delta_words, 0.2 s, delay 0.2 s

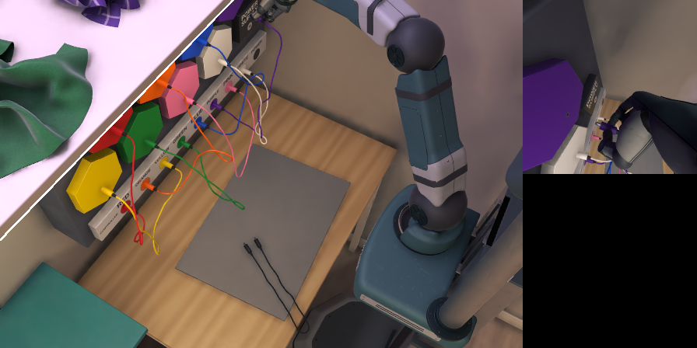R 0 928 1086, -69 72 -5, 52 54 66, 0, tips 18 35 106, 19 56 107, 7 45 63. Base. Camera 1493, 1 83 55, 100 -1 0

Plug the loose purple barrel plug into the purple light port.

R left 40 up 2 away 23 ccw 1 close 1t502519489i504483490m500499501 B500500500
